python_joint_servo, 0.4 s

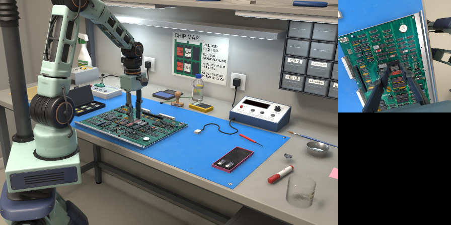R joints -44 13 -5 118 1 48 91, 343 252 68, 1 0 -100, -80 -60 -1, 36. Torso joints 338. Base. Camera 84 -1146 617, 26 90 -35, 96 -28 1
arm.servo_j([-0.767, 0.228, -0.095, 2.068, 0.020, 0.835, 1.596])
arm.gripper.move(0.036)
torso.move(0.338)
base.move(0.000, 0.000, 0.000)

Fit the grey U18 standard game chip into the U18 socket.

arm.servo_j([-0.773, 0.251, -0.086, 2.083, 0.030, 0.798, 1.604])
arm.gripper.move(0.030)
